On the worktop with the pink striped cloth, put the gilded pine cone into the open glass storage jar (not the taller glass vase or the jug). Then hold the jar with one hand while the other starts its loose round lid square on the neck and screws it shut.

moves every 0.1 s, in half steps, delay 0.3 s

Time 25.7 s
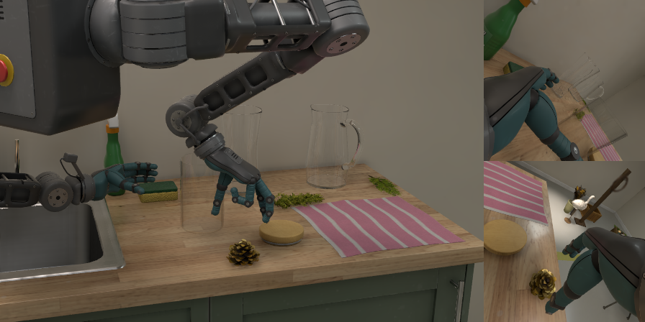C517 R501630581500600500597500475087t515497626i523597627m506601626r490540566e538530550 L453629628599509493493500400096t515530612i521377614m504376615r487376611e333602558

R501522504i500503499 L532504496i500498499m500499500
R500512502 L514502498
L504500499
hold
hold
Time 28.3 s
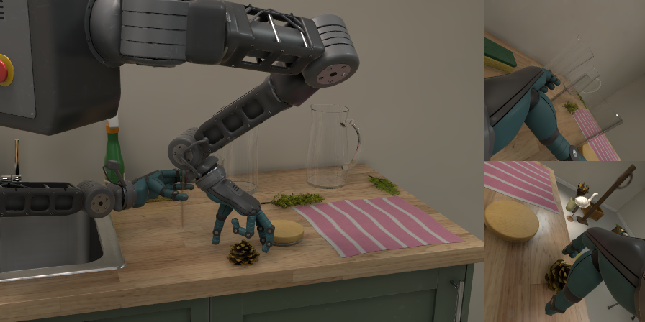C517 R502645583500600500597500475091t515493624i523598627m506600625r490540566e536542551 L473631626599509493493500400096t515525615i521382616m504382617r487381614e351607558

R500510500 L510500499
R500510500 L510500499
R500510500 L512500500
R500510500 L510500499
R500512500 L506500499
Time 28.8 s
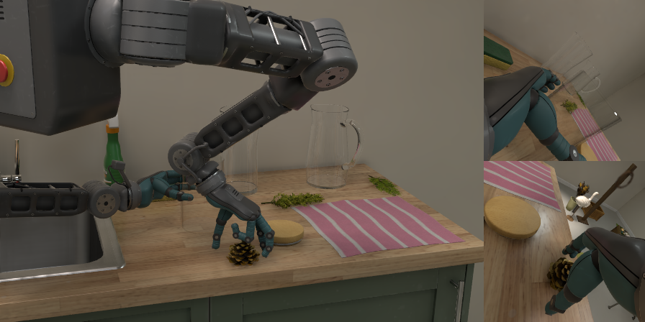C517 R502648583500600500597500475091t515493624i523598627m506600625r490540566e535544552 L476631626599509493493500400096t515525615i521382616m504382617r487381614e353607558

R500512500e501516492
R498512500e502524486
R500512500e502524486
R500512500
R500512500
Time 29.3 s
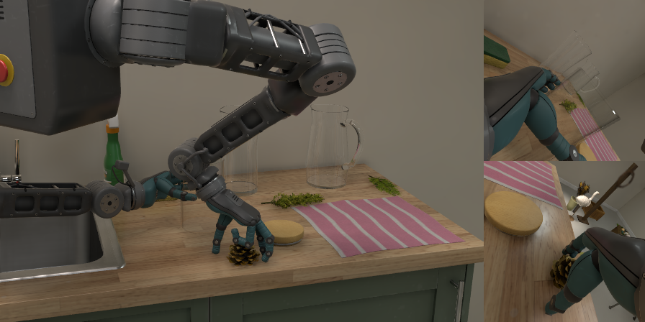C517 R502651583500600500597500475091t515493624i523598627m506600625r490540566e535546551 L477631626599509493493500400096t515525615i521382616m504382617r487381614e355608558

R500498500i501506498m501500501
R500498498i501506497
Ri501507496
Ri500504498
Ri500498499
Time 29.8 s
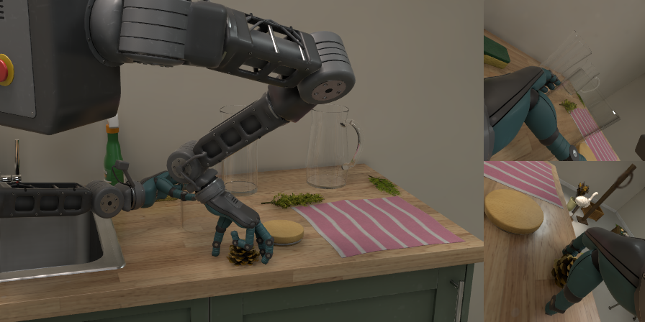C517 R502651583501600500597499475091t515493624i524599626m506600625r490540566e534549550 L477631626599509493493500400096t515525615i521382616m504382617r487381614e355607558

Ri500497501
L502500500t500496503i500504503m500504503r500505503
L504500499
L508500499i500505503m500504503r500505503
L508500501t500498501i500506503m500504503r500504503
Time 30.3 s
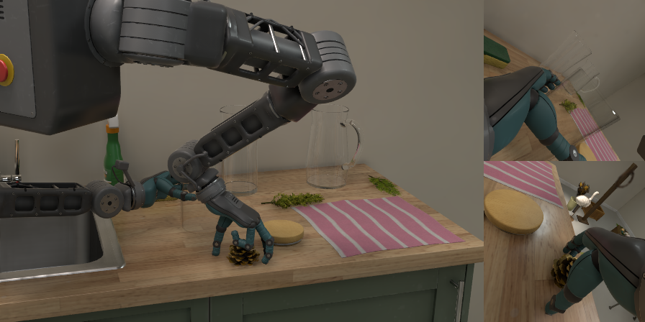C517 R502652583500600500597500475092t515494624i524601625m507600625r490540566e535549550 L477631626599509493493500400096t515524616i521382617m504382618r487382615e355607558

L506500501t500498501i500505503m500504503r500504503
Rm499501500 Lt500498501m500505503r500505503
Lt500498502i500504503m500505503r500506503
Lt500495503i500505503m500505502r500506502
Lt500494503i500506502m500505501r500505501
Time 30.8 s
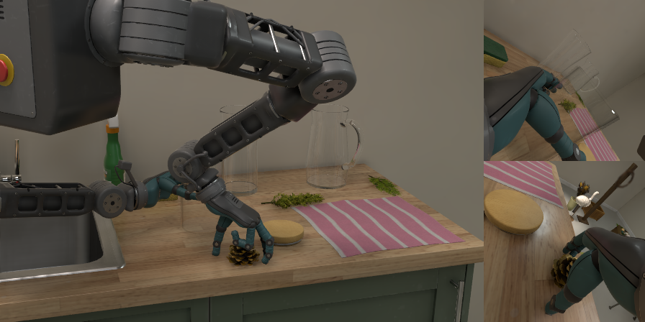C517 R502652583500600500597500475092t515494624i524600625m507600625r490540566e535549550 L479631626599509493493500400096t515519619i521390621m504389623r488389619e357608558

Lt500492503i500501500m500505500r500505500
Rt500506500i500494500m500495500 L502500498t500498500m500506500r500504500
R500498500 Lm500506500r500504500
R500496500t500506500i500495500m500495500 Lm500506500r500505500
R500494500t500506500i500495500m500495500 Lt500501500m500506500
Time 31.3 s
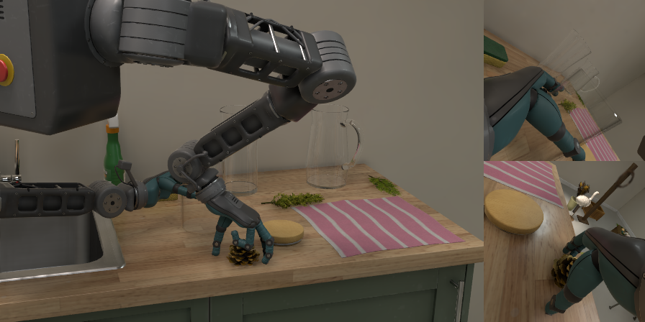C517 R502652583500600500597500475092t515494624i524600625m506600625r490540566e535549550 L479631626599509493493500400096t515515622i521394624m504397625r488398622e357608558

Rt500506500i500495500m500495500 Li500501500m500501500r500503500
R500498500t500506500i500495500m500495500 Lt501487503i500507502m500503500
Rt500505500i500495500m500495500 Lt501471505i500513504m500506501
Rt500505500i500495500m500495500 Lt501461503i500519503m500511500r500506501
Rt500505500i500495500m501495500 Lt500464503i500519503m500512500r500507501
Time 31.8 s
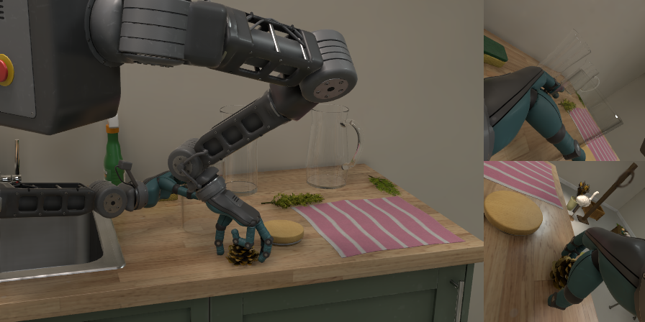C517 R502651583500600500597500475072t515504624i524590625m506592625r490540566e535548549 L479631626599509493493500400096t515517621i521397625m504402625r488403622e357608558

Rt500505500i500495500m501495500 Li500517503m500513500r500508501
Rt500501500i500499500m501500500 Lm500514500
Rt500505500i500498500m500499500
Rt500510500i499497500m499497500r500500498
Rt501513500i499495500m499494500r500500497
Ri499494500r500500497 Lt498467502
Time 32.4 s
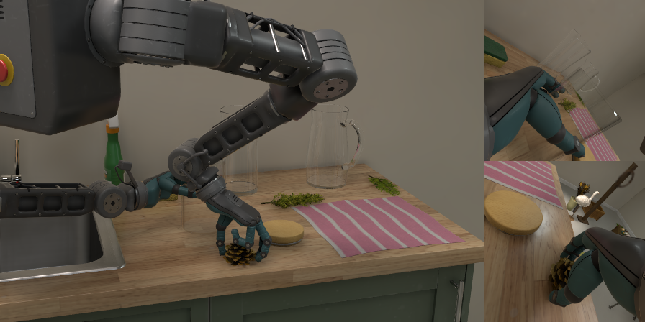C517 R502651583500600500597500475061t515509624i524584625m507587625r490540566e535548549 L479631626599509493493500400095t516511623i521399626m504401625r488402622e357608558

Rt501512499i500493500m500493499r500500497
Rr500500497
R500500500r500500497
R500494500t500512499r500501497
R500488500 L500498502
R500474500 L500494502
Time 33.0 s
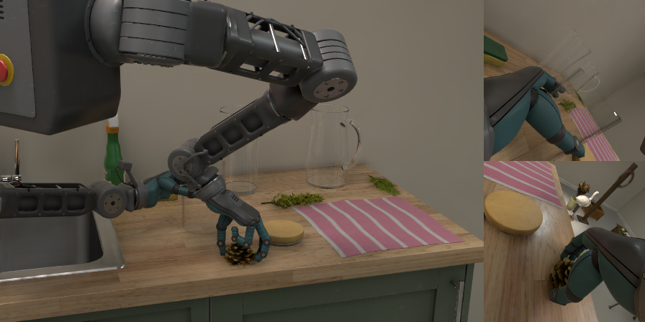C517 R502651583500600500597500475059t515510625i524584626m506586625r490540560e535548549 L479631626599509493493500400095t516511623i521399626m504401625r488402622e357608558

R500458500r500501498 L500492500
R500436502502498500500 L500486500502500500500
R500420500504498499500 L502482500504500499500
R500406500506496497500r500501499 L502480500504500499500
R502398500506496497500 L500480500504500499500
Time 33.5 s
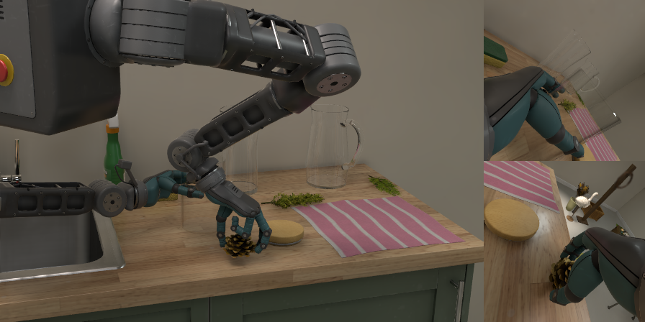C517 R502644583500600500597500475059t515510625i524584626m506586625r490542557e537546549 L479631626599510493493500400095t514510623i521399626m504401625r487402622e357608558

R500392500506494497500 L500480500506500499500
R500390500506494497500 L500480502508500499500
R496396502508494497500 L500480502508500499500
R493404509508494497500 L498480502510500499500
R484418518508492497500e494456503 L499480504516500498500t500469502i500516503m501515500r501509501
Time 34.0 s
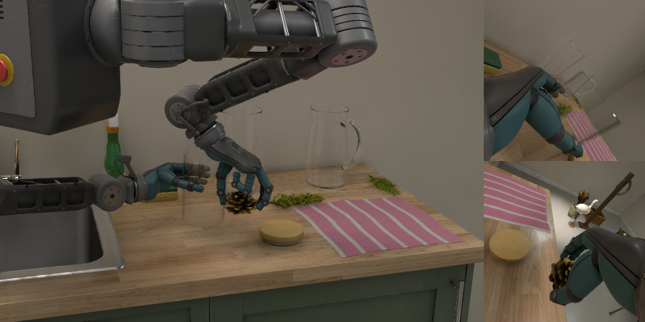C517 R502619583502600505598499479059t515510625i524584626m506586625r490543556e542533543 L479626626599510494493505400094t513510623i521400626m504401625r487402622e356607557

R477434525510492497500e483446522 L499480508522500497500
R466454535509492495500e473448544 L500478514528500498500
R459468545511490495500e465460555 L498478516534500498500
R452478552512490497500e459462560 L496478519538500497500
R452480552512490497500e455462558 L496478517538500497500
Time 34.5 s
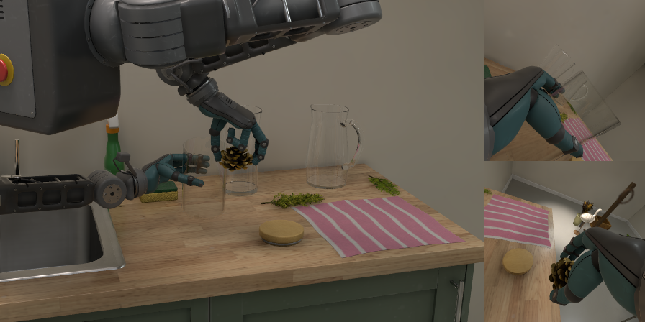C517 R498598587504599513599498485059t515510625i524584626m506586625r490543556e542519541 L479622627599509495493518402094t513510623i521400626m504401625r487402622e356607558

R452482552511490495500e451474559 L498476516538500497500
R452484552513490494500e454486552 L498478518538500497500t501469502i499516503
R452482552514490496500e451474546 L498478518538500497500
R454482550512490497500e449466543 L498480518536500497500
R461486543510492497500e454476536 L498482514532500498500
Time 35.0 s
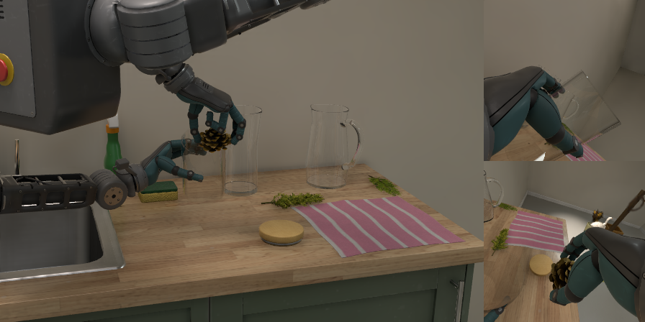C517 R485592601507597525600494494059t515510625i524584626m506586625r490543556e530510558 L478616632600508498494551414094t514510623i521400626m504401625r487402622e357608564

R468490534508492497500 L498486512526500497500
R479492523506494499500 L499490508520500497500
R486494516504496499500 L501492506512500498500
R493496509 L501494504506500499500
hold
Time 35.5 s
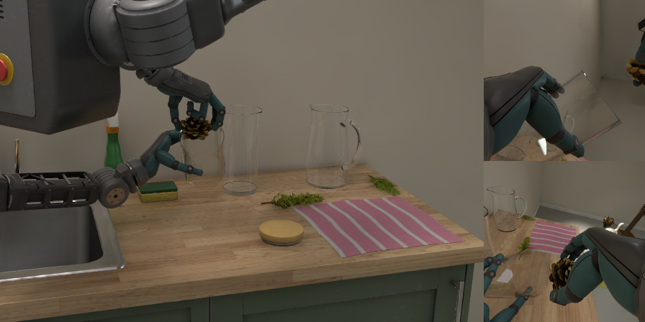C517 R477589611508594532600492500059t515510625i524584626m506586625r490543556e521505565 L477612635600506500495570429094t515510623i520400626m504402626r487403622e359609569

hold
hold
R503504508
R506512515
R509520525
R512526533 Lt498469502i500515503m501514500
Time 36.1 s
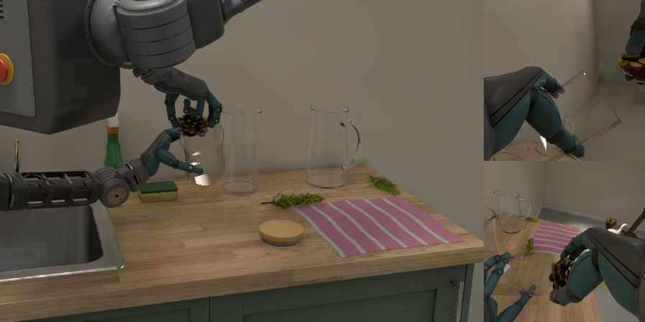C517 R475588612508594533600492501059t515510625i524584626m506586625r490543556e519505567 L477611636600506500496573432094t515510623i520400626m504402626r487403622e359609570

R512528535
R508526533
R503520524t502512499
R500514514
R501506506502500500500
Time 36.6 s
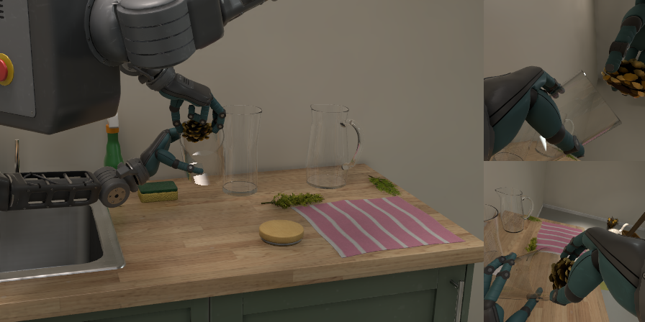C517 R478593619508594533600492501059t515510625i524584626m506586625r490543556e518508568 L477611636600506500496573432095t515510623i520400626m504402626r487403622e359609570

hold
hold
hold
Rt500506500i500497500m500497500
Rt500499500i500499500m500499500
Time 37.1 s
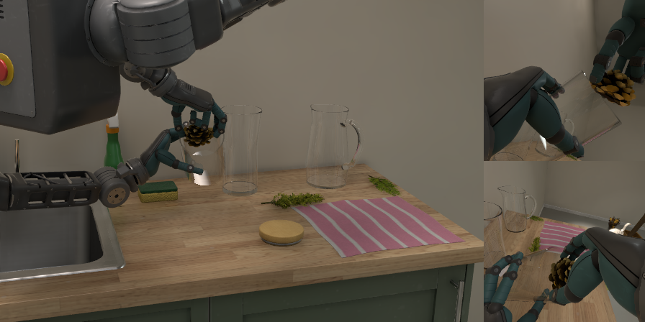C517 R478597622508594534600492501059t516510625i524584626m506585625r490543556e517510570 L478611636600506500496573432095t514511623i520400626m504402626r487403622e359609570

Rt500498500i500502500m500502500
Rt500496500i500504500m500504500
Rt500491500i500510500m500509500r500499502
Rm500506500r500499505
Rt499495500i500505500r500499505
Rm500501500r500499506
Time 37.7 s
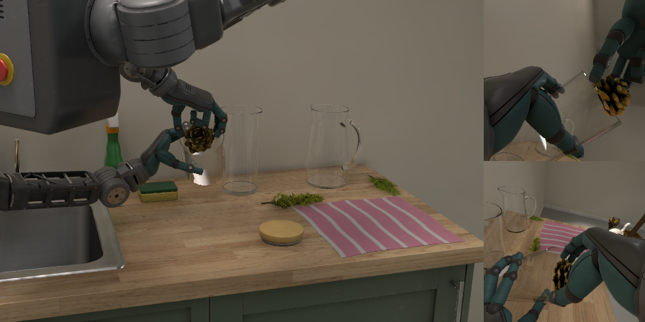C517 R478597622508594534600491501064t516508625i524586626m506587625r490543556e517510570 L477611636600506500496573432095t514511623i520400626m504402626r487403622e359609570

Rr500499505
Rr500499504
hold
hold
R499496496
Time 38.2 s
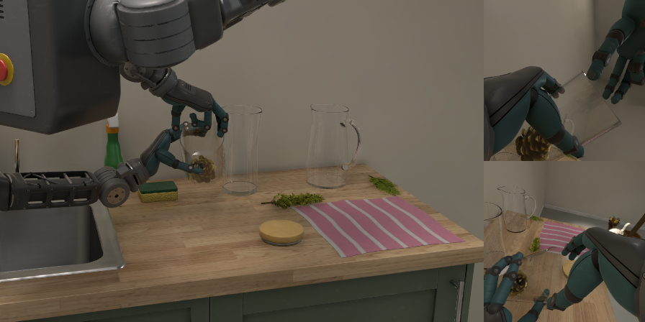C517 R478597622508594534600491501079t515500625i524594626m506594625r490541564e517510570 L477611636600506500496573432095t514511623i520400626m504402626r487403622e359609570

R497490488 Li499514503r502509501
R495482478
R496476470498498500500 L500500500500500500500
R506478467496494499500 L500504498494500501500
R518482467494488499500 L501508494488500500500
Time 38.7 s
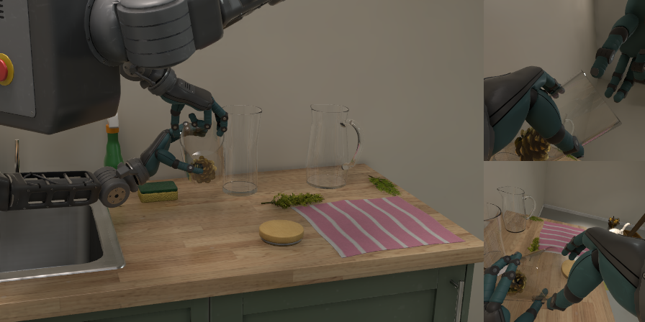C517 R477595620508594534600492501079t515500625i524594626m506594625r490540566e518509569 L477611636600506500496573432095t514511623i520400626m504402626r488403622e359609570

R537494473490480497500 L503510490480502499500
R552504479488474498500 L502514488474502499500
R567516489486470498500 L502518488468502500500
R574524495484466498500 L502520486466500500500
R580528498484464498500 L504520483464500501500t498469503i500513503r501508501
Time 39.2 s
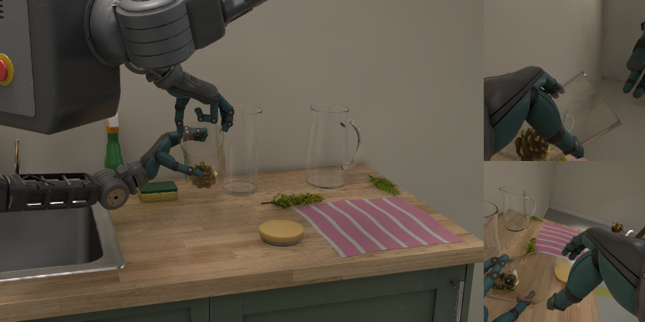C517 R482592613506595529599491512079t515500625i524594626m506594625r490540566e523505563 L478613635600505499495565425095t514511623i520400626m504402626r488404622e359609569

R578528498484464498500e551506427 L504520485464500501500
R579526500484464498500e554526421 L502522486462502501500
R578528498483464496500e558548414 L502520486464502501500
R578528498485464496500e551556413 L502522484464500501500
R574532499486466498500e541556422 L502522484466500500500t502469503i499511502m501513500
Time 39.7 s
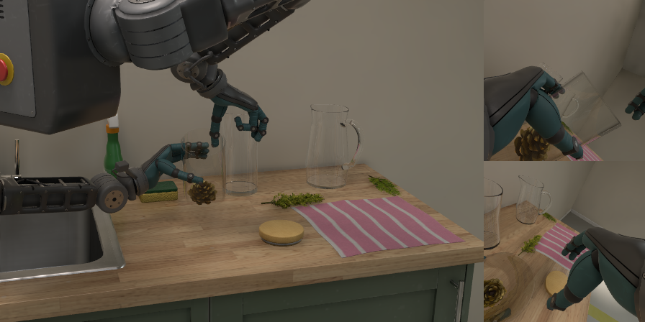C517 R502599611500599515589493544079t515500625i524594626m506594625r490540566e538504543 L478619630600505496494536407095t512511623i520401626m504403626r488403622e357608562

R564538500488470498500e532558433 L502522486470500500500
R555548501490476497500e522556453 L501524492474502499500
R538562499492482499500e510550481 L501526494482500500500
R524568499496488499500 L502524498488500500500
R512570500 L502522500
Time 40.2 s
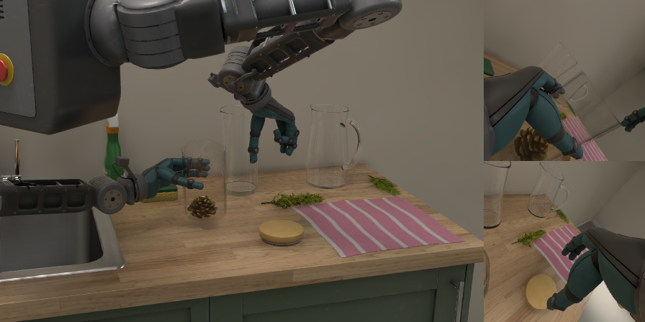C517 R518606610500600503575498566079t515500625i524594626m506594625r490540566e547515527 L479625627600504494494511401094t513511623i520401626m504402626r488403622e356608559

R504564499500498500500 L500518500t502469503r500508501
R500550500 L500514500
R498536500 L500508500
R500522502
R500514500 L498504500
